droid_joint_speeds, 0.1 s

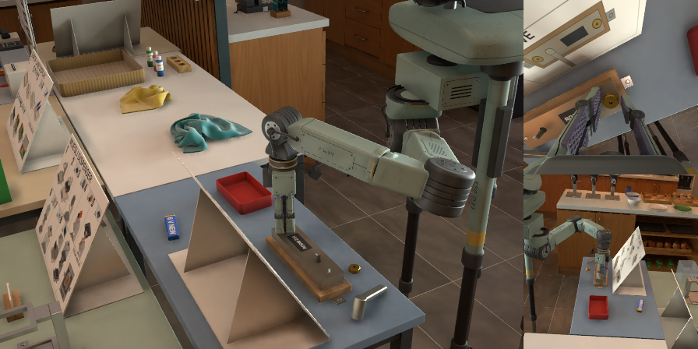R joints -75 96 75 128 75 98 142, 583 62 868, 0 0 -100, -31 -95 0, 33. Torso joints 589. Base. Camera 951 1171 1621, -24 -85 -47, -95 29 -4

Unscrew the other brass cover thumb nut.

[0.00, 0.00, 0.00, 0.00, 0.00, 0.00, 0.00, 0.87, 0.000, 0.000, 0.000, 0.00]
